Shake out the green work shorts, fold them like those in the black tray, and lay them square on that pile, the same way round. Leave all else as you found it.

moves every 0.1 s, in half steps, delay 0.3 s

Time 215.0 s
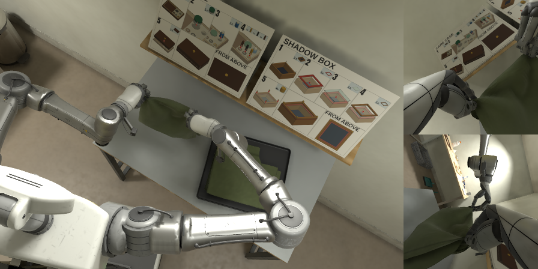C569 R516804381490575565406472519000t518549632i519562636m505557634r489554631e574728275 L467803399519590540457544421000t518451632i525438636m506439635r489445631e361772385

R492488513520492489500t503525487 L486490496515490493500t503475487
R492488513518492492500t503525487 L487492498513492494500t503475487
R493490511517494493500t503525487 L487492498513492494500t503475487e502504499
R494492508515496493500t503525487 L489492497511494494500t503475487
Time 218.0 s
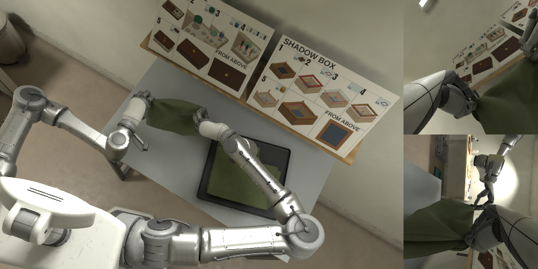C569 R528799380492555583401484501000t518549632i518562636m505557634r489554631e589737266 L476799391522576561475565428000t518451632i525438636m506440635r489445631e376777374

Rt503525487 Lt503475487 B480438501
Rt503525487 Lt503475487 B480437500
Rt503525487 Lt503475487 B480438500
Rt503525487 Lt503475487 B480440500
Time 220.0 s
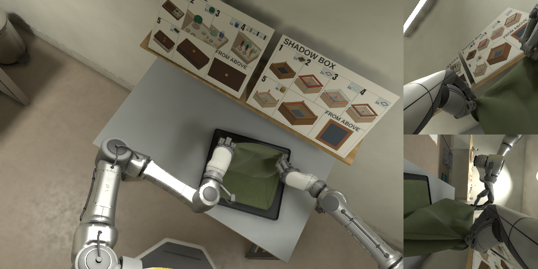C569 R600799338492555583401484501000t518549632i518562636m505557634r489554631e662737224 L548799350522576561475565428000t518451632i525438636m506440635r489445631e448777332

Rt503525487 Lt503475487
Rt503525487 Lt503475487
Rt503525487 Lt503475487
Rt503525487 Lt503475487
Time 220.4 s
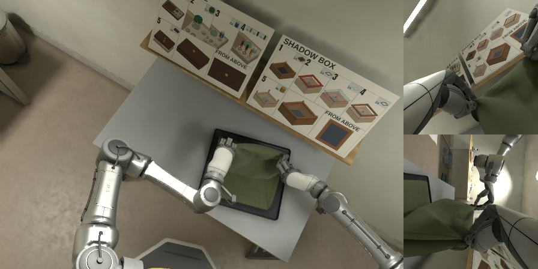C569 R601799338492555583401484501000t518549632i518562636m505557634r489554631e662737224 L549799349522576561475565428000t518451632i525438636m506440635r489445631e448777332

Rt503525487 Lt503475487
Rt503525487 Lt503475487
Rt503525487 Lt503475487
Rt503525487 Lt503475487
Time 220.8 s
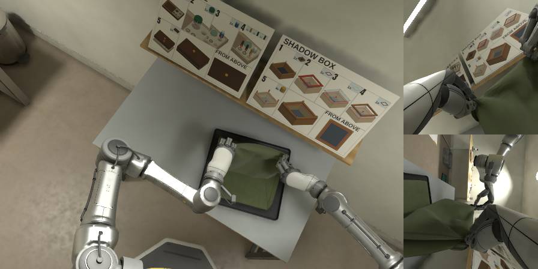C569 R601799338492555583401484501000t518549632i518562636m505557634r489554631e662737224 L548799349522576561475565428000t518451632i525438636m506440635r489445631e448777332

Rt503525487 Lt503475487
Rt503525487 Lt503475487
Rt503525487 Lt503475487
Rt503525487 Lt503475487
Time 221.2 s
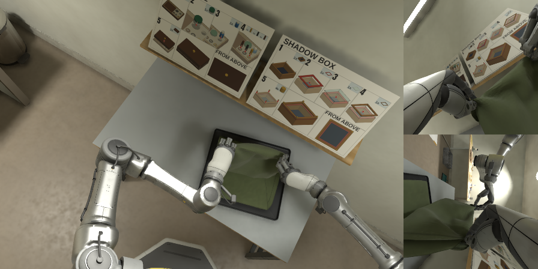C569 R600799338492555583401484501000t518549632i518562636m505557634r489554631e662737224 L548799349522576561475565428000t518451632i525438636m506440635r489445631e448777332

Rt503525487 Lt503475487
Rt503525487 Lt503475487
Rt503525487 Lt503475487
Rt503525487 Lt503475487
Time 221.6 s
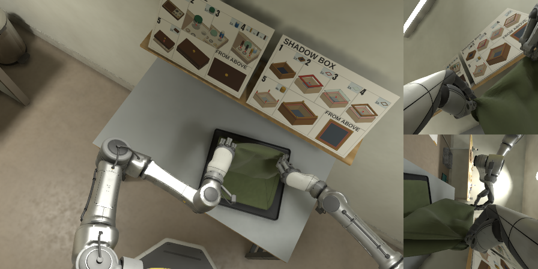C569 R601799338492555583401484501000t518549632i518562636m505557634r489554631e662737224 L548799349522576561475565428000t518451632i525438636m506440635r489445631e448777332

Rt503525487 Lt503475487
Rt503525487 Lt503475487
Rt503525487 Lt503475487
Rt503525487 Lt503475487
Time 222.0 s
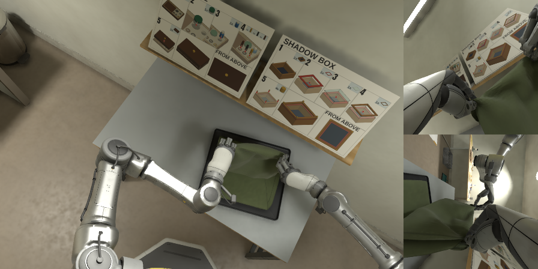C569 R600799338492555583401484501000t518549632i518562636m505557634r489554631e662737224 L548799349522576561475565428000t518451632i525438636m506440635r489445631e448777332

Rt503525487 Lt503475487
Rt503525487 Lt503475487
Rt503525487 Lt503475487
Rt503525487 Lt503475487
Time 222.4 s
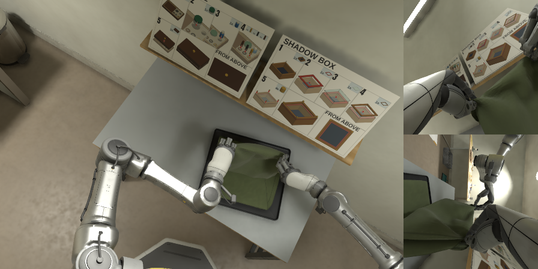C569 R600799338492555583401484501000t518549632i518562636m505557634r489554631e662737224 L548799349522576561475565428000t518451632i525438636m506440635r489445631e448777332

Rt503525487 Lt503475487
Rt503525487 Lt503475487
Rt503525487 Lt503475487
R499498503504502499500t503525487 L501498508502502499500t503475487
R501498510506504498500t503525487 L503498522506504498500t503475487
R501500516508504498500t503525487 L506500532508504498500t503475487
